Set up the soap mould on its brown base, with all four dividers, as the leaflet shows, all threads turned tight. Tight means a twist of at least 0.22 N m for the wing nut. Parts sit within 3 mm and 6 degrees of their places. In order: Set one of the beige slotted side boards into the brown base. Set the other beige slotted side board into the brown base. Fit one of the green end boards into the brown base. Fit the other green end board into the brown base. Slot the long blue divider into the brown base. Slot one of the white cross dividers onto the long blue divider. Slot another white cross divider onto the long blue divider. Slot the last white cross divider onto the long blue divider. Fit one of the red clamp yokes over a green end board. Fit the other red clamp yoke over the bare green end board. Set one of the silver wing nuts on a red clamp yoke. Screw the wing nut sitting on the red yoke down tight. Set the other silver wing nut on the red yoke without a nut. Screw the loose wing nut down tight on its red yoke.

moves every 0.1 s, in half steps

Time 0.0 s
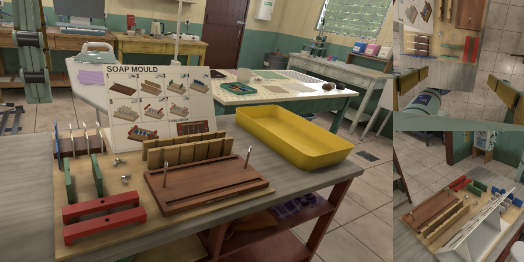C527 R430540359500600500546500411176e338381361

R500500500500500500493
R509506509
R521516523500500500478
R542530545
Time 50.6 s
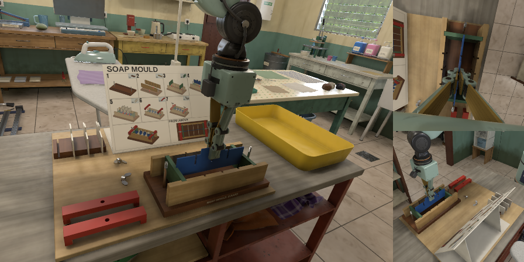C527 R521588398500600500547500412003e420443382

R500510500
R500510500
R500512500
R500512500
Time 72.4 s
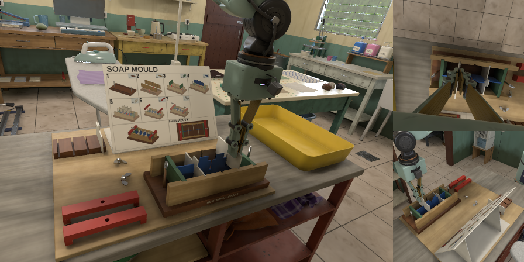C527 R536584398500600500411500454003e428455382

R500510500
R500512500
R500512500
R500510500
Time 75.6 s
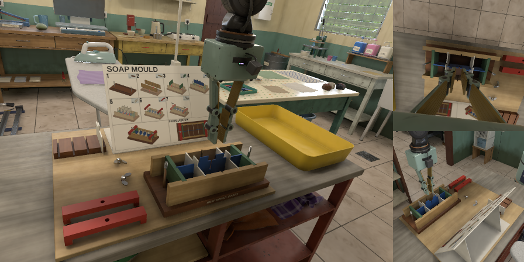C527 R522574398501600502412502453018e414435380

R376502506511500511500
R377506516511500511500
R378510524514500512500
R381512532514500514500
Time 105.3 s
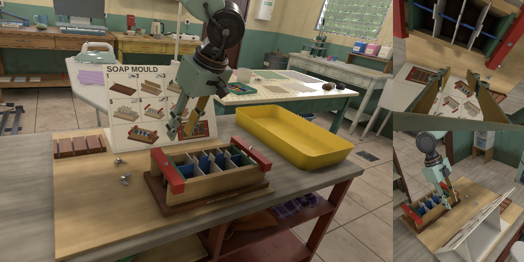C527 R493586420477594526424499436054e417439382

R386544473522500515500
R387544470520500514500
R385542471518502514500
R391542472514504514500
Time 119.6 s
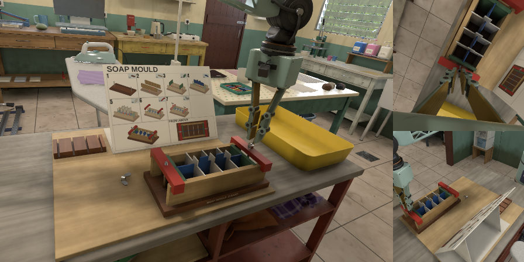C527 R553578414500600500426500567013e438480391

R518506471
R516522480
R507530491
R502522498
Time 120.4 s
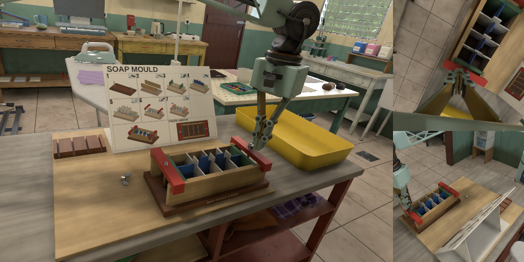C527 R556583409500600500426500567000e441486389

R473500493
R458496499
R453498510
R459498529
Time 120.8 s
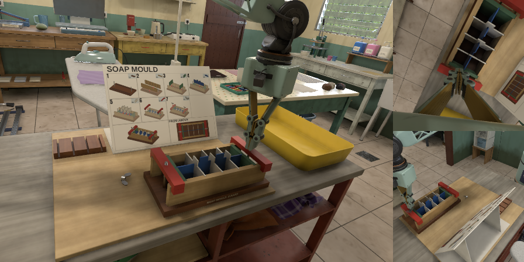C527 R549583409501600500426501567000e435471388

R474498546500496502500
R499500555500482502500
R519500550500466502500
R535502540500458502500
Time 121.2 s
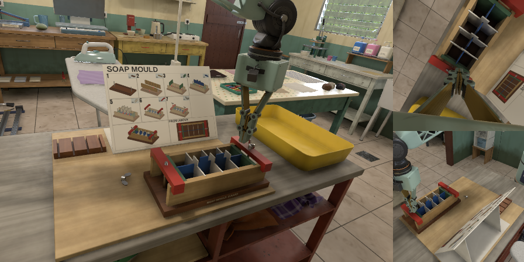C527 R547582419501600500418501557000e434472394

R548504526500456502500
R551504503500458500500
R548504482502458500500
R535504461502456498500
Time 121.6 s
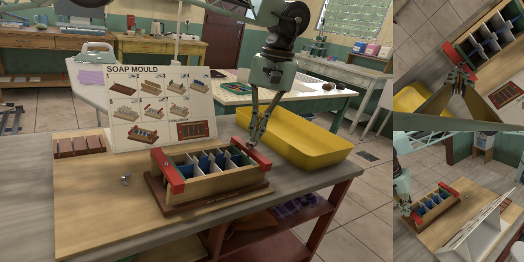C527 R557582421500600500404500529000e442494395

R518506449502456500500
R497500446500456500500
R483500448500456498500
R461496465500456498500
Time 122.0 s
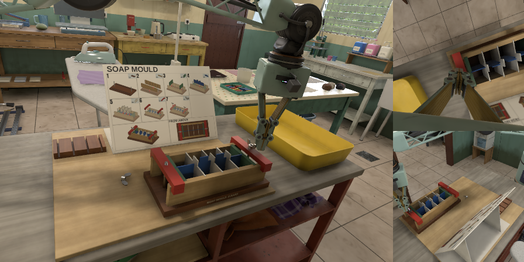C527 R557583410500600501400500496000e442489389

R450496484500456498500
R449498509498456500500
R457496530498456500500
R472498546498456500500
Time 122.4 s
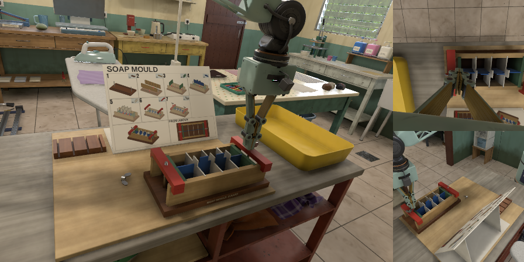C527 R548583410501600501407501464000e434470389

R487498552498456502500
R511500551500458502500
R532502542500458502500
R546502524500456502500
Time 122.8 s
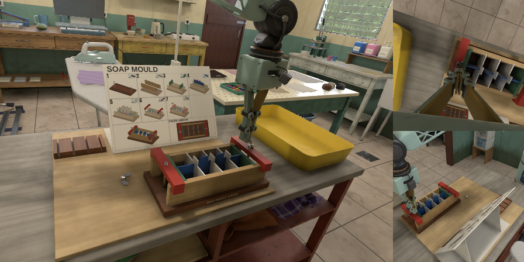C527 R547583419500600500421500439000e435475395

R555504505500456500500
R550506479502456500500
R541504462502456500500
R524504451502458500500
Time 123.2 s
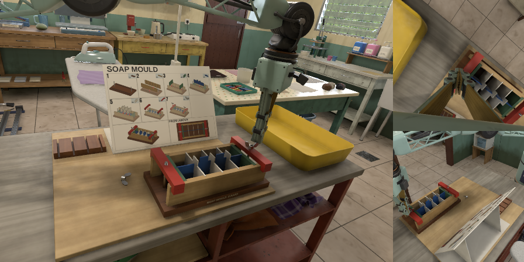C527 R557583419499600500446500416000e443497394

R505504447500458500500
R482498454500458498500
R465500464500460498500
R451496482500460498500
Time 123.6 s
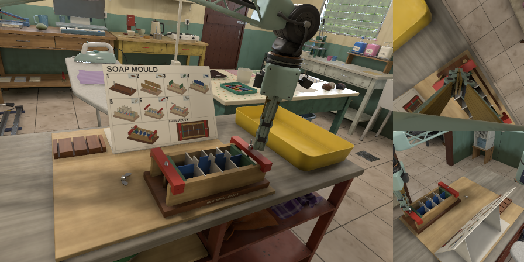C527 R557584410499600500475500403000e440484388

R450496501500458500500
R452498520498456500500
R462498537498456500500
R484498548498458500500
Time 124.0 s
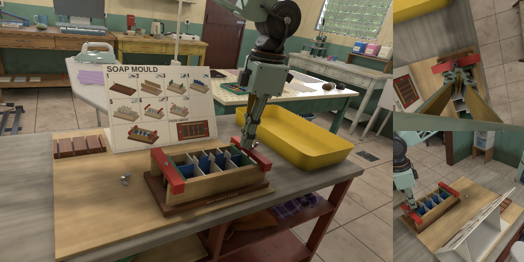C527 R546583412501600500511500401000e433468390

R509500553500458502500
R530500545500456502500
R544504529500456502500
R550504514500458500500
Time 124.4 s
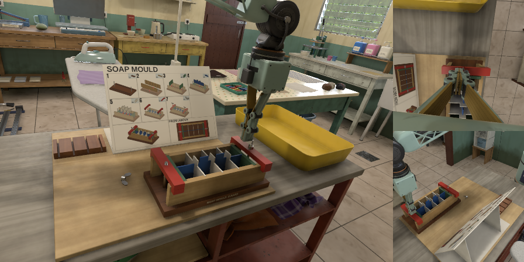C527 R549583421500600500539500408000e437479396

R550504496502462500500
R542504478502464500500
R529506460502460500500
R513504448500458498500
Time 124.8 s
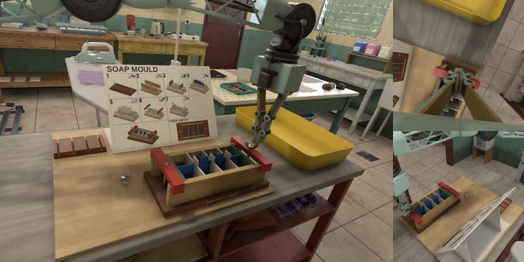C527 R558583418499600500567501426000e443498394

R493502444500458498500
R474498455500458498500
R457498467500456500500
R450496486500456500500
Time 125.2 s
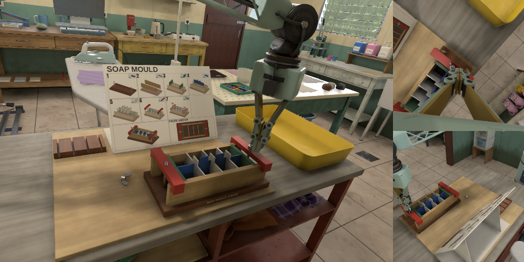C527 R555584409500600500585500448000e439481388

R451496510500458498500
R458496532498460500500
R478498547498464502500
R499502553498474502500
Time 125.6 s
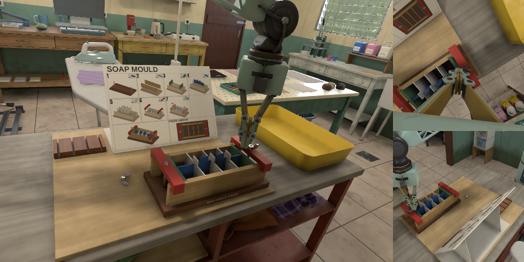C527 R546583413501600500598499480000e433468391

R519500550500486502500
R525496539
R518490518
R508480501500502500510
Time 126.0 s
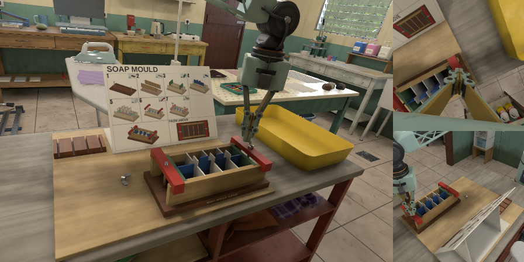C527 R549583421500600500599500486000e436477395

R508478485
R513486474500500500520
R514494468
R513496474
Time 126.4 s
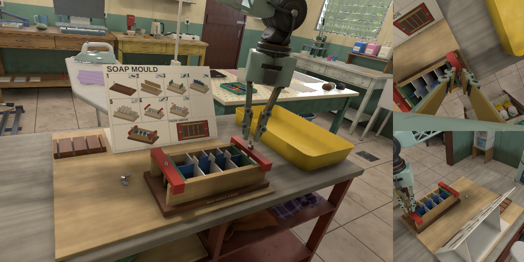C527 R551579418500600500599500486020e437478393

R506500485
hold
hold
hold
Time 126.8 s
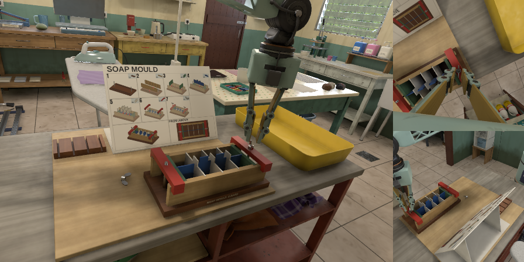C527 R552579415500600500599500486020e438479392

R500510500
R500520500
R502524500
R500520500500500500480
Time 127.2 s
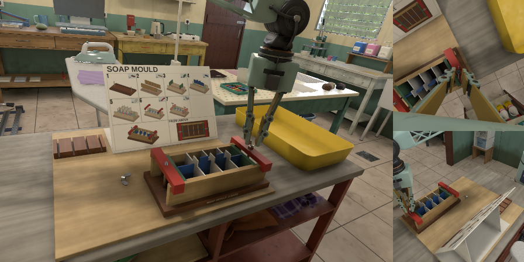C527 R552582415500600500599500486020e438480392

R500512500
hold
hold
hold
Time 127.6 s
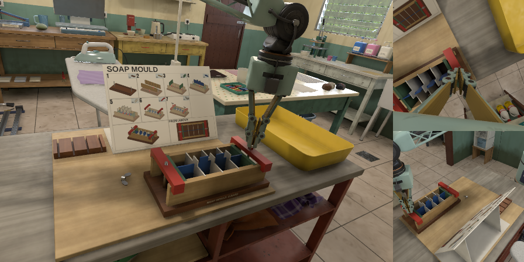C527 R552584415500600500599500486003e438481392

hold
R500498500500504500500
R500500500500516500500
R500502500500532500500
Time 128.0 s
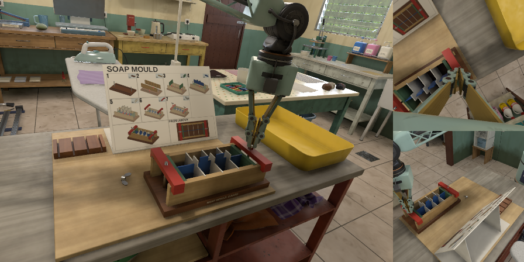C527 R552584415500600500597500478003e438481392

R500502500500548500500
R500502500500560500500
R500502500500566500500
R500502500500566500500
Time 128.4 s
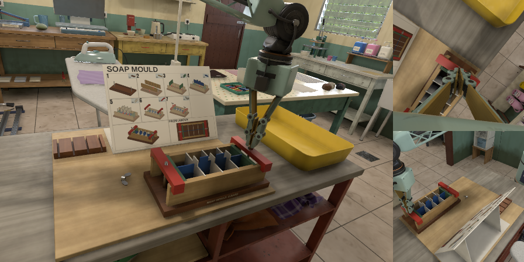C527 R552584415500600500578500437003e438481392

R500502500500566500500
R500502500500566500500
R500502500500566500500
R500502500500566500500
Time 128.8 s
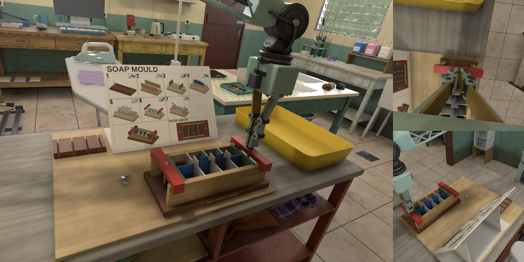C527 R552584415500600500538500407003e438481392

R500502500500568500500
R500502500500568500500
R500502500500566500500
R500502500500566500500
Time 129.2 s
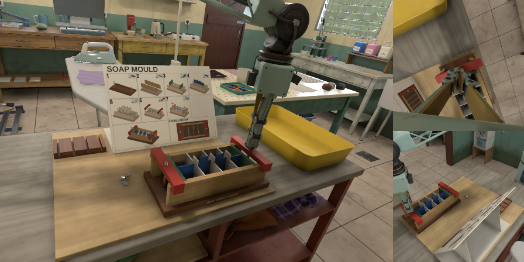C527 R553584415500600500488500401003e438481392

R500502500500566498500
R500502500500568498500
R500502500500568500500
R500502500500566500500
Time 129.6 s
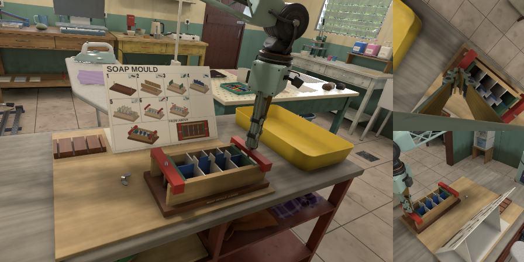C527 R552584415500600500442500418003e438481392

R500502502500556500500
R500502502500542500500
R500502502500524500500
hold
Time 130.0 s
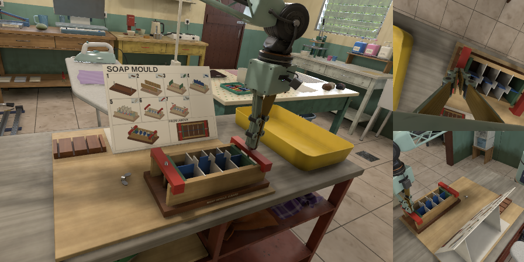C527 R552584415500600500425500434003e438481392

hold
R500502500500504500510
R500502500500504500508
hold
hold
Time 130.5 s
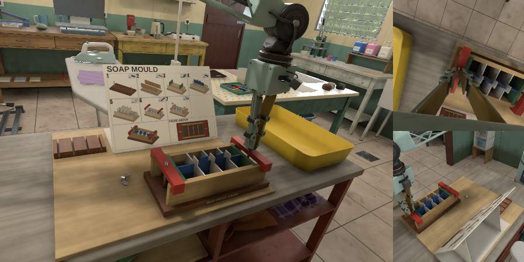C527 R552584415500600500424500435015e438481392

R500496500500502500505
R498474500
R488450502500498500518
R456440506501494504500
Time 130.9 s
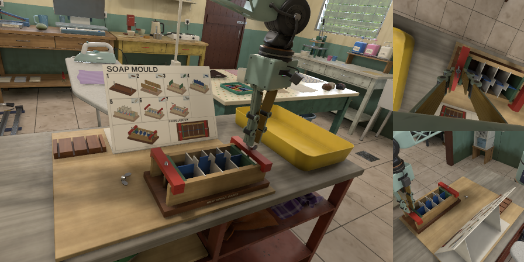C527 R551579415500600500424500436031e437477392

R420450508499488510507
R392470508500478514500
R376488506500468518504
R370500495503464520500
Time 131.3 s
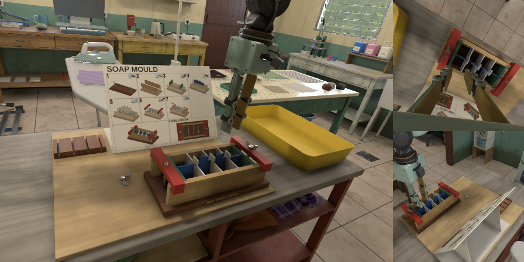C527 R530572416493600500435495425042e426455392

R373506482505462520504
R375508468507460519500
R376512462509460519503
R379516453509462519500
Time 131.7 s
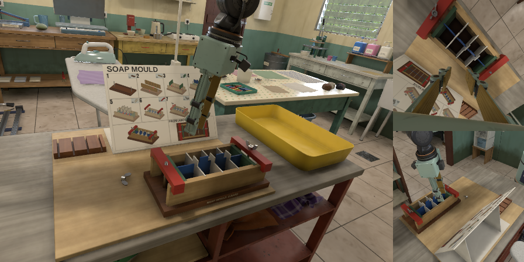C527 R503574411483599501460494409049e415438389

R382516447511464519503
R384518445511468519500
R386522444511472519504
R390534446507478519500
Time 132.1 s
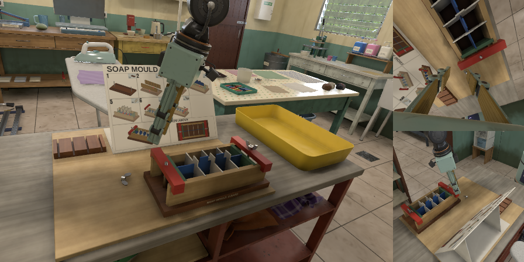C527 R478578400473596503483499401056e407427381

R401552448505482520500
R424578461502490516500
R450596474
R476588487
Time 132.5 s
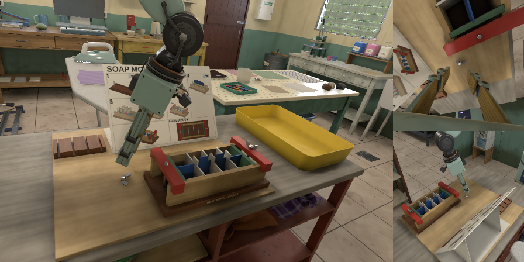C527 R461594391465594504491500400056e410429378

R491562495
R500530498
R500510500
hold
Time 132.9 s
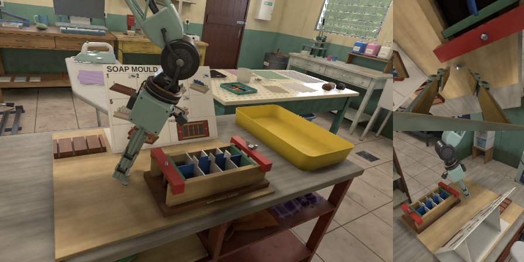C527 R460602390464593503491500400056e414435378

hold
R500518502500496498500
R500532502
R500540500500496500500
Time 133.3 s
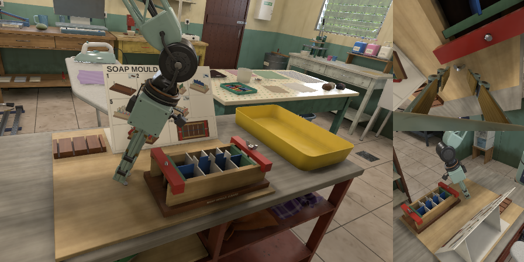C527 R460606391464593502493500400056e415436379

R500532498
R500518500
R500506500
hold
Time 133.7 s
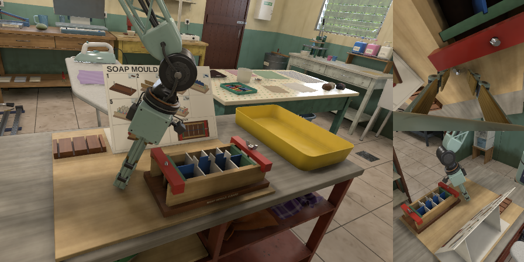C527 R460610391464593502494500400056e417439379

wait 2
R498502500
R498504500
R498504500500500500490
R498504500500500500490
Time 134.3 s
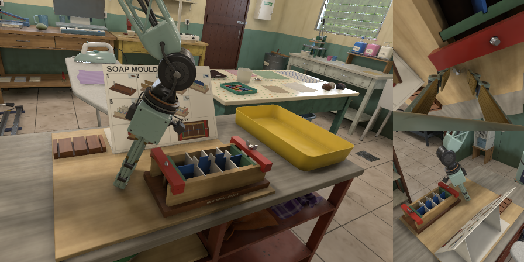C527 R460610391465594502494500400056e417438379

R498504500500500500490
R500506500500500502490
hold
hold
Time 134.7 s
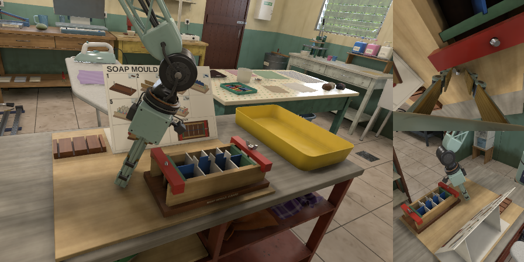C527 R460610391464593502494500400042e417439379

hold
hold
R498500500500500500494
R498478500
R498448500
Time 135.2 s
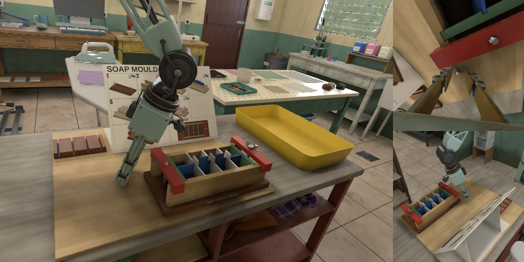C527 R460607391464593502494500400041e416438379

R500412498
R504394498500500500500
R519396491506496497500
R532412486512490496500
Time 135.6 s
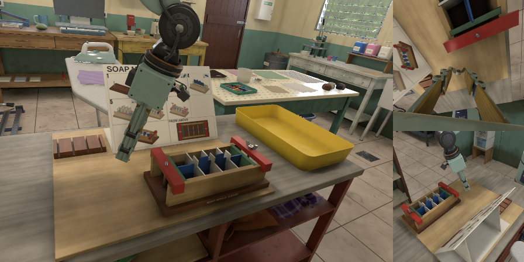C527 R463586390468595504496503400041e406425377

R532442484524476501500
R529468488535462506500
R527486488543456504500
R523490491547454504500
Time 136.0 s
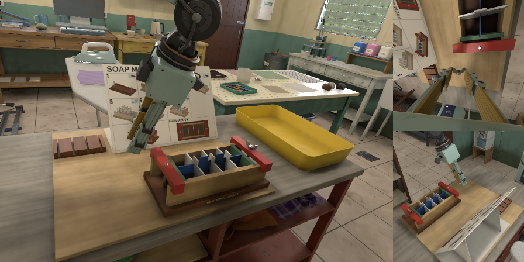C527 R469578387463591518524528407041e407426369

R521490491548456500500
R521492491550458498500
R521494489552458493500
R521496489555458489500
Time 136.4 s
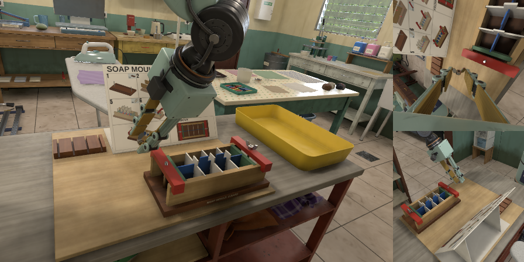C527 R472576385458584533549552430041e414433359

R521496491557458487500
R521496491558460484500
R521498491558462480500
R521498491560466478500
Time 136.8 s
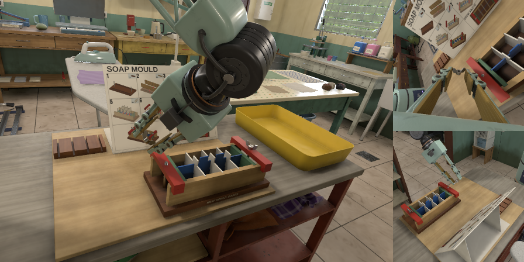C527 R477575383454571554575563480041e421443349

R521498491561468474500
R523498489563468470500
R523498489564470465500
R525500489564474463500
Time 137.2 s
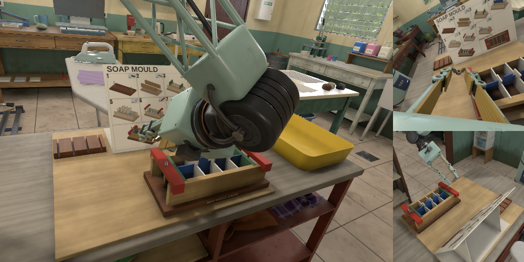C527 R482574381454557568586547520041e427455339

R527504488563478459500
R530512486561480458500
R534530483548486466500
R536548483531494478500
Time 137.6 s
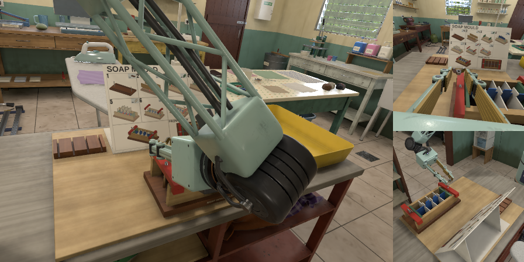C527 R489578378455539581588504547041e434471331

R525554489517500490500
R514550496
R504532499
hold
